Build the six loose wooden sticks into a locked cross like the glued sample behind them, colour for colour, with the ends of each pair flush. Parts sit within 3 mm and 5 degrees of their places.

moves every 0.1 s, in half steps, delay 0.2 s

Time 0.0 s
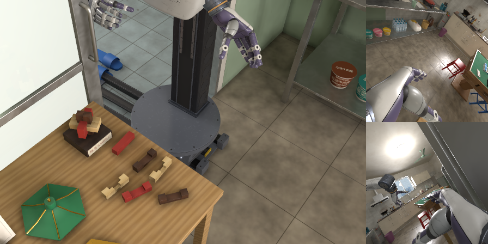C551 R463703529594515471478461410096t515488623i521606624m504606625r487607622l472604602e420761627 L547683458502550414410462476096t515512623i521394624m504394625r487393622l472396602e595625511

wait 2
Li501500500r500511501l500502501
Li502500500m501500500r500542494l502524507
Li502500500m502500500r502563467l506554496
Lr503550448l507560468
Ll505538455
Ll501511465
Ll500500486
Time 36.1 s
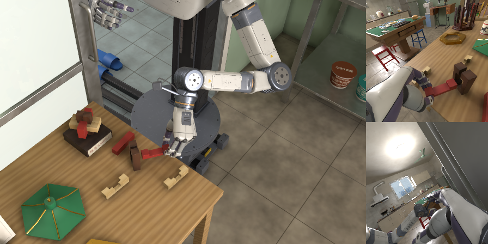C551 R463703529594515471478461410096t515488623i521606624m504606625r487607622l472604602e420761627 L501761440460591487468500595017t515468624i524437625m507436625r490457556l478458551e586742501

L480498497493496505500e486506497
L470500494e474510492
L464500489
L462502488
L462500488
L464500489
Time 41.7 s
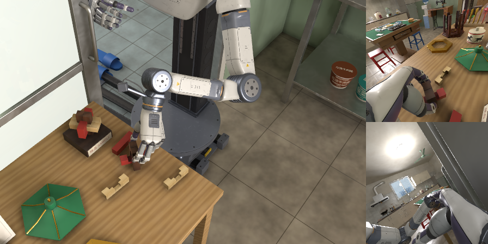C551 R463703529594515471478461410096t515488623i521606624m504606625r487607622l472604602e420761627 L478756432460591486468500595044t515483625i524425626m507425625r490460566l479461560e561745491

Lt502482496i499510498m499510497l501500497
Lt502479496i499510499r500500497l501500497
Lt502478496i499511498m500510498r500500497l501499497
Lt501480496r500500497l501500497
Lt500498500i500500499m500500501r500499503l500500502
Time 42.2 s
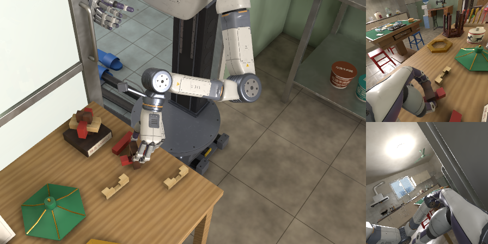C551 R463703529594515471478461410096t515488623i521606624m504606625r487607622l472604602e420761627 L478756432460591486468500595039t515481624i524428626m506428625r490460563l479461557e561745491

hold
Lt500497500l500501503
Lt500495500i500501500m500501499r500500502l500500502
Lm500501499
Lt500502500i500494501m500494499
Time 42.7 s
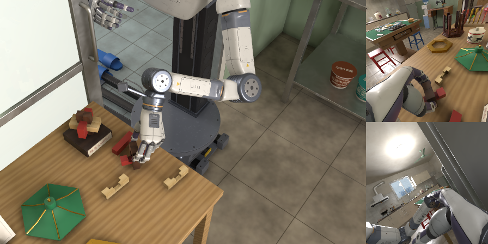C551 R463703529594515471478461410096t515488623i521606624m504606625r487607622l472604602e420761627 L478756432460591486468500595041t515482625i524426625m506426626r490459565l479461559e561745491

Lt500512500i500484500m500484499
Lt500515499i499484500m500483499
Lt500510500i500492500m500492500
Li500500499
Li500502500m500502501
Lt500499500
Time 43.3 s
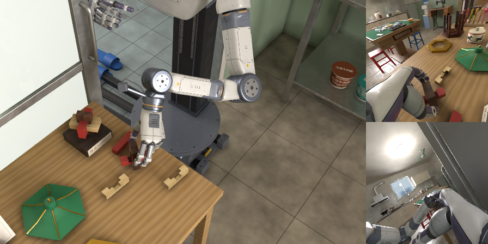C551 R463703529594515471478461410096t515488623i521606624m504606625r487607622l472604602e420761627 L478756432460591486468500595070t515494624i523410626m506410625r490459566l479461559e561745491

Lm500501500
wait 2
L500488500t500507500i500493500m500493500
L502476499500502500500t500518498i500483499m500481500
L504460499500506500500
L509458497501510497500i500491498
L522474490501520496500
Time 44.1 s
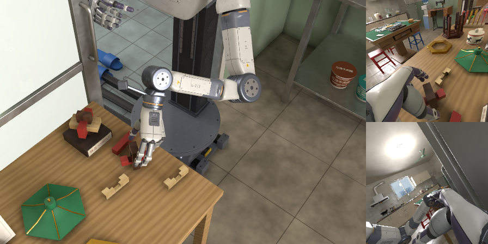C551 R463703529594515471478461410096t515488623i521606624m504606625r487607622l472604602e420761627 L478753432460591486468500595092t515506624i524399625m506399626r490459566l479461559e560744491

L534498483501532496500i500499500
L542514481498540494500
L542518481498540494500e577468502
L540518481498540494500
L540518481500540494500
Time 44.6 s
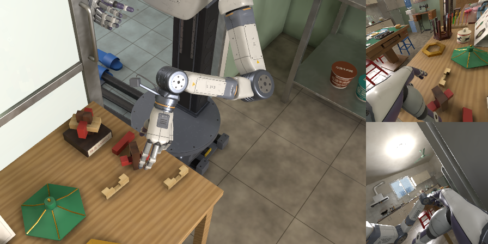C551 R463703529594515471478461410096t515488623i521606624m504606625r487607622l472604602e420761627 L485750429462592495492502600096t515512623i524394624m506394625r490459566l479461559e570739489

L540518481499540496500
L541518479499538496500
L542518481498538494500
L540516481498540494500
L540516481498540494500
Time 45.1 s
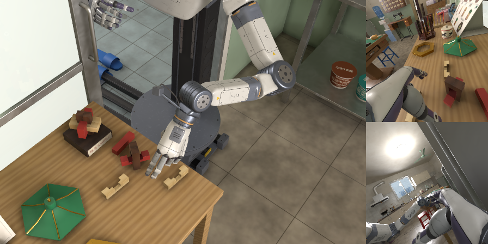C551 R463703529594515471478461410096t515488623i521606624m504606625r487607622l472604602e420761627 L495755425467594507525502597096t515512623i524394624m506394625r490459566l479461559e585731490

L539518479500540494500
L540518481500538494500
L538516482498538494500
L531514487499532496500
L522510490499524496500
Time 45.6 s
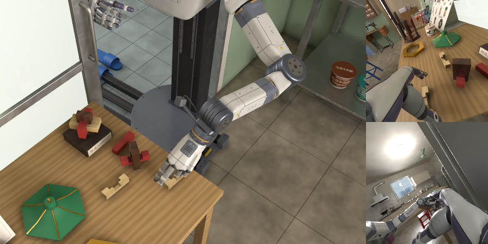C551 R463703529594515471478461410096t515488623i521606624m504606625r487607622l472604602e420761627 L506759421476596516556501583096t515512623i524394624m506394625r490459566l479461559e591724489

L512506493
hold
hold
L500500500500500500500
hold
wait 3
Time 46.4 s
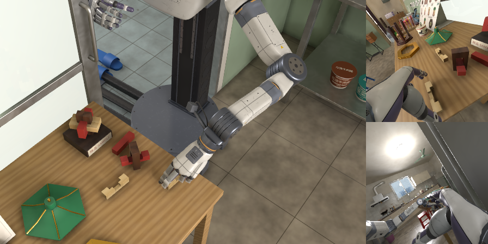C551 R463703529594515471478461410096t515488623i521606624m504606625r487607622l472604602e420761627 L510761419480596518567500574096t515512623i524394624m506394625r490459566l479461559e591722488

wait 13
L500510500
L498518501
L498524501
L500524500
L500524500
L500522500
L500514500
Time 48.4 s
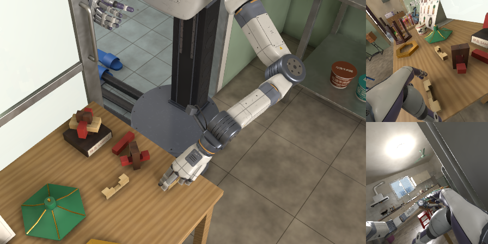C551 R463703529594515471478461410096t515488623i521606624m504606625r487607622l472604602e420761627 L510765419480596518567500574096t515512623i524394624m506394625r490459566l479461559e591724489

L500506500
hold
L500500500
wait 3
Lt500494502i500503501m500504500
Lt500492502i500508501m500501500
Lt500487502i500503501m500504500r500500499
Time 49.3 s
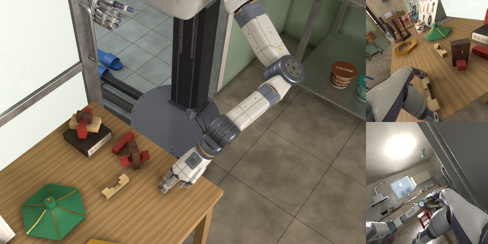C551 R463703529594515471478461410096t515488623i521606624m504606625r487607622l472604602e420761627 L510768419480596518567500574096t515512623i524394624m506394625r490459566l479461559e590725489

Lt500495500i500505500m500505500r499500500
Lt500498500i500504500
Lt500504500i500499500m500505500
Lt500502500i500497500m500505500
Lt500492501i500504501m500503501
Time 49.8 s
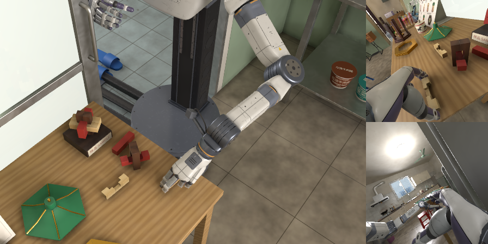C551 R463703529594515471478461410096t515488623i521606624m504606625r487607622l472604602e420761627 L510768419480596518567500574087t515503624i524402625m506400625r490459566l479461559e590725489

Lt501482501i500511501m500506500r500500497l500500498
Lt501475501i499513501m500510500l501500497
Lt501478500m500512499
Li499511501m500512500r500500497l501499497
hold
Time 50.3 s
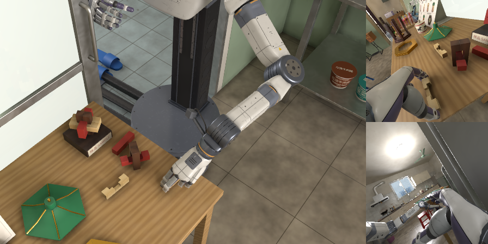C551 R463703529594515471478461410096t515488623i521606624m504606625r487607622l472604602e420761627 L510768419480596518567500574083t515501625i524403626m506403625r490460564l479461558e590725489

Lm500511500r500500497l500500498
Lt500479501r500499497l500500498
Lt500480501i500509501m500510500l500500498
L500496500t500481501m500509500r500499497l500499498
L500486500l500499498
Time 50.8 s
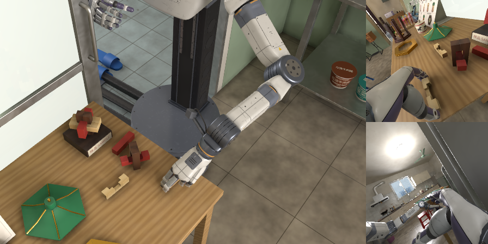C551 R463703529594515471478461410096t515488623i521606624m504606625r487607622l472604602e420761627 L510768419480596518567500574083t515501625i523403626m506403625r490459559l479460554e590725489

L496472501502498499500t500480501m500510500r500499498
L489462506502490495500t500479501i499510502l500499499
L481464513507480491500
L474472518510474486500
L471480519511470483500t501478500m500511500r500499499
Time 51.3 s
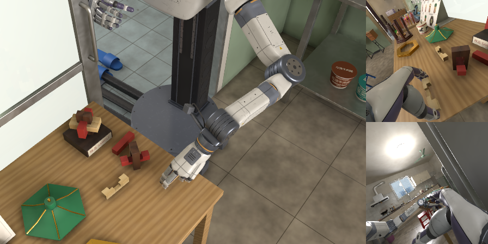C551 R463703529594515471478461410096t515488623i521606624m504606625r487607622l472604602e420761627 L508762420481596519564497577083t515501625i524403626m506403625r490458556l478459551e590724488

L468484518511466483500
L469484520510464486500i500511501
L469484520508464487500
L471484521505464490500
L471484519502464493500
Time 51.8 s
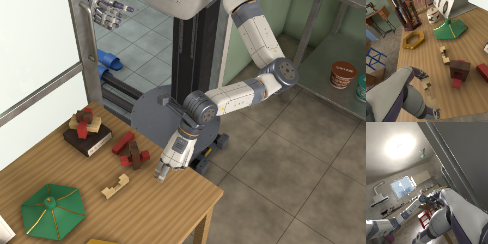C551 R463703529594515471478461410096t515488623i521606624m504606625r487607622l472604602e420761627 L501758425487596524539483590083t515501625i524403626m507403625r490457556l478458551e584723484

L475484520498462494500t501479501i499510501
L475486520495462498500
L477488519492462501500t501480501m499510500
L479488518491464503500
L479488518489464504500
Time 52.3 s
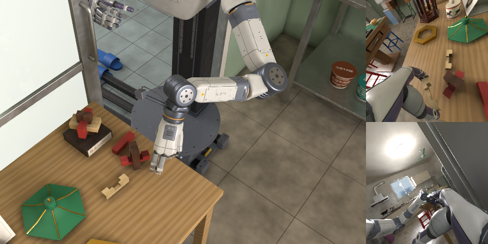C551 R463703529594515471478461410096t515488623i521606624m504606625r487607622l472604602e420761627 L495754430485597518507483598083t515501625i524404626m507403625r490457556l478458551e576726481

L481490518487464505500
L481492518487464505500t501478501m500511500
L481490518487464505500e468514499
L479492518487464505500
L479498518487464505500
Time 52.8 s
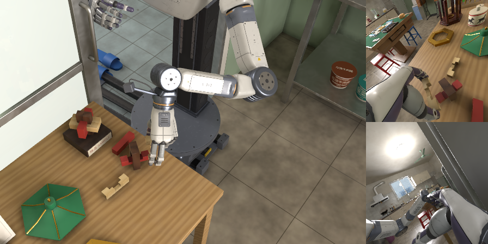C551 R463703529594515471478461410096t515488623i521606624m504606625r487607622l472604602e420761627 L489751433477597502476493597083t515501625i524403626m506403625r490457556l478458551e570731482

L483512517489470504500
L489532510494480502500
L496542506
L498528501500498500500
hold
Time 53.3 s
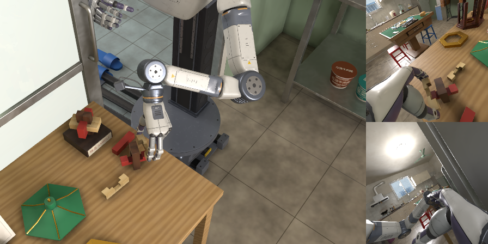C551 R463703529594515471478461410096t515488623i521606624m504606625r487607622l472604602e420761627 L485754436476596488454500589083t515501625i524403626m506403625r490457556l478458551e561736483

L500500500
L500500500
Li499511501l501501502
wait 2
Ll501502501
hold
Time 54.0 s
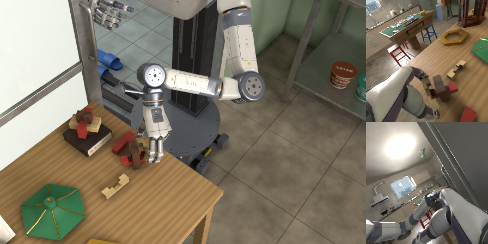C551 R463703529594515471478461410096t515488623i521606624m504606625r487607622l472604602e420761627 L485756436476596487453500589083t515501625i523404626m506403625r490457556l478459552e562737484

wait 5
L496500499502498495500
L492500496503498490500
L488500496
L488500496
L492500494
L495500493500502500500
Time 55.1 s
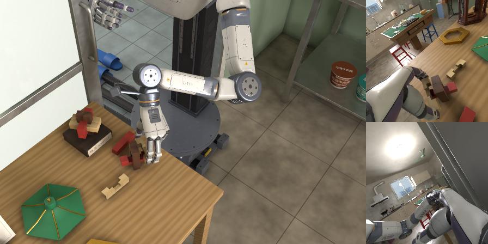C551 R463703529594515471478461410096t515488623i521606624m504606625r487607622l472604602e420761627 L484757436480597489453501588083t515501625i523404626m506403625r490457556l479461553e558737483

L495500491500510500500
L495500491500518500500
L494500494500518500500
L492500496500516500500
L490500497500510500500
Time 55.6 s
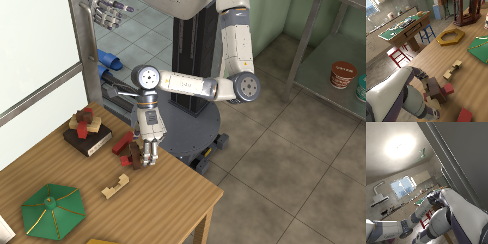C551 R463703529594515471478461410096t515488623i521606624m504606625r487607622l472604602e420761627 L482757434479597490458501591083t515501625i523404626m506403625r490457556l479461553e558736482

L493500498
L494500500
hold
hold
hold
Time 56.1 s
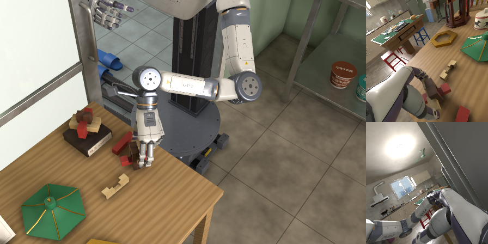C551 R463703529594515471478461410096t515488623i521606624m504606625r487607622l472604602e420761627 L480757433479597492465500594083t515501625i523404626m506403625r490457556l479461553e558735482

L500506500
L500512500
L500514500
L500512500
L500510500
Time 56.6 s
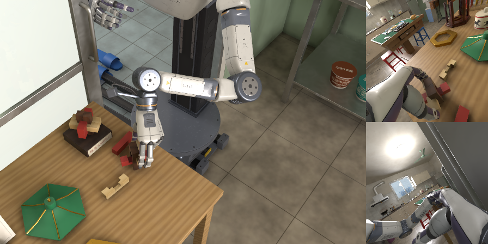C551 R463703529594515471478461410096t515488623i521606624m504606625r487607622l472604602e420761627 L480758433479597492465500594083t515501625i523404626m506403625r490457556l479461553e559736482

L500508500
hold
L500502500
hold
L500500500502500499500
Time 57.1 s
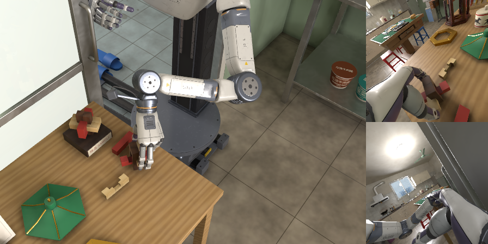C551 R463703529594515471478461410096t515488623i521606624m504606625r487607622l472604602e420761627 L480760433479597492465500594083t515501625i523404626m506403625r490457556l479461553e559737483

Le501494496
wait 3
Lt500489501i500505501m500506500
Lt499500500i500501500m500501500
Lt500502500i500498500m500498500
Lt500504500i500496500m500496500
Lt501508499i500495500m500491500r500501502l500500502
Lt501508498i500493499r500503503
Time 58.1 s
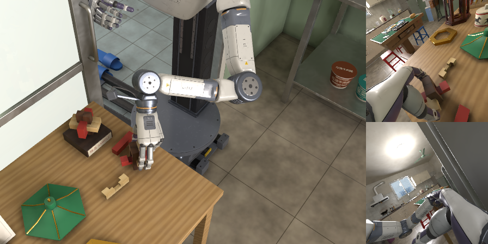C551 R463703529594515471478461410096t515488623i521606624m504606625r487607622l472604602e420761627 L480760433479597492465500594086t514503625i523402625m506402625r490457556l479461553e559736483

Lr500502506l500499504
Lm500499500r500501504l500500503
Ll500500503
Lr500500502
Lr500500502l501500502
